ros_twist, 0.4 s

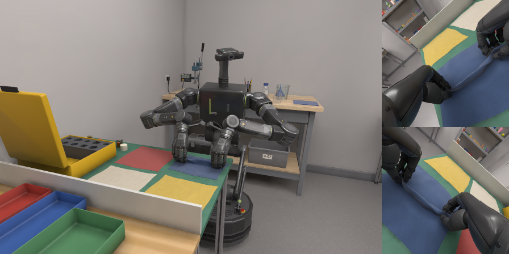R 540 -81 797, 2 8 -100, 99 16 3, 1, tips 16 44 122, 21 58 125, 5 60 124, -13 56 122, -27 57 109. L 551 78 800, 2 -8 -100, -99 15 -3, 1, tips 15 -35 126, 21 -51 126, 4 -51 126, -13 -47 121, -27 -49 109. Base. Camera 1588 303 1307, -91 -31 -29, -33 95 2

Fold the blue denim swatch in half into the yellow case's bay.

right_twist: {linear: {x: 0.001, y: -0.001, z: 0.032}, angular: {x: 0.00, y: 0.00, z: 0.00}}
right_gripper: {position: 0.000}
right_thumb: {thumb_x: 0.000, thumb_y: 0.000, thumb_z: 0.000}
right_index: {index_x: 0.000, index_y: 0.000, index_z: 0.000}
right_middle: {middle_x: 0.000, middle_y: 0.000, middle_z: 0.000}
right_ring: {ring_x: 0.000, ring_y: 0.000, ring_z: 0.000}
right_little: {little_x: 0.000, little_y: 0.000, little_z: 0.000}
left_twist: {linear: {x: -0.001, y: 0.002, z: 0.032}, angular: {x: 0.00, y: 0.00, z: 0.00}}
left_gripper: {position: 0.000}
left_thumb: {thumb_x: 0.005, thumb_y: -0.048, thumb_z: -0.019}
left_index: {index_x: -0.003, index_y: 0.023, index_z: -0.010}
left_middle: {middle_x: 0.001, middle_y: 0.007, middle_z: -0.006}
left_ring: {ring_x: 0.000, ring_y: 0.000, ring_z: 0.000}
left_little: {little_x: 0.000, little_y: 0.000, little_z: 0.000}
cmd_vel: {linear: {x: 0.000, y: 0.000}, angular: {z: 0.000}}
